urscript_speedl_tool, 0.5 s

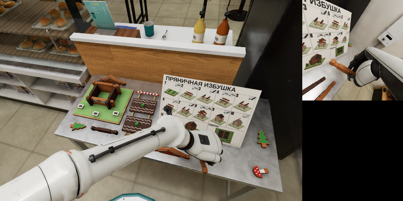R 142 695 249, 2 100 0, 100 -2 7, 11, tips 22 51 176, 34 83 178, 9 84 177, -15 61 79, -31 59 72. Base. Camera 837, -7 80 60, 100 9 0

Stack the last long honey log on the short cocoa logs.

speedl(in_tool([0.150, -0.187, -0.007, 0.00, -0.01, -0.45]), a=5)
rq_move(255)
set_thumb([0.000, 0.000, 0.000])
set_index([0.000, 0.000, 0.000])
set_middle([0.000, 0.000, 0.000])
set_ring([0.000, 0.000, 0.000])
set_little([0.000, 0.000, 0.000])
set_base([0.000, 0.000, 0.000])
